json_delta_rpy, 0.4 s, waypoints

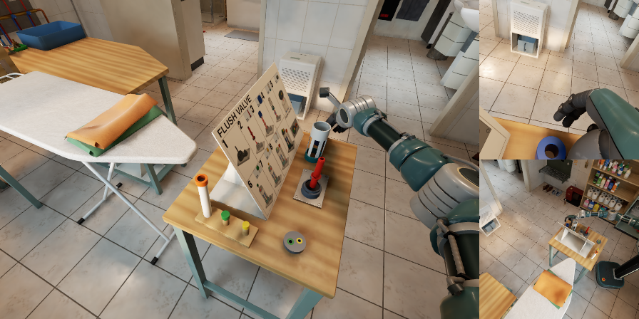R 785 -346 58, 24 30 -92, 78 -63 0, 63, tips 15 8 124, 24 86 125, 6 86 126, -10 40 66, -21 39 60. Base. Head -3 45. Camera 137 -8 575, 71 -3 -71, -5 -100 0

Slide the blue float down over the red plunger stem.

{"arm": {"position": {"x": 0.0, "y": 0.4, "z": -1.4}, "rotation": {"roll": 0.0, "pitch": 0.0, "yaw": -0.1}, "grip": 0.62, "thumb": {"thumb_x": 0.0, "thumb_y": 3.0, "thumb_z": 0.0}, "index": {"index_x": 0.0, "index_y": -2.0, "index_z": 0.0}, "middle": {"middle_x": 0.0, "middle_y": -3.0, "middle_z": 0.0}, "ring": {"ring_x": -0.1, "ring_y": 0.1, "ring_z": -0.8}, "little": {"little_x": 0.2, "little_y": 0.0, "little_z": 0.0}}, "base": {"forward": 0.0, "left": 0.1, "turn_left": 0.0}, "head": {"pan": 0.2, "tilt": 0.0}}
